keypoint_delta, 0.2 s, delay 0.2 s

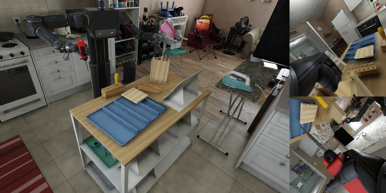R -347 410 1035, 69 1 -73, 73 0 69, 30, tips 12 -1 106, 22 45 100, 4 38 100, -12 39 99, -24 48 90. L 144 577 1519, -6 94 -34, -13 33 94, 0, tips 18 -37 68, 14 -41 105, 5 -36 62, -8 -34 55, -19 -32 51. Base. Camera 1646, 4 57 82, 100 -7 0

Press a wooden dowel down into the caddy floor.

R498499501511501510489501489t497524502i494486493m501494495r503492495l504493497 L524506488499500501499500501t501499500i500501500m500500500r500500500l500500501 B500500500
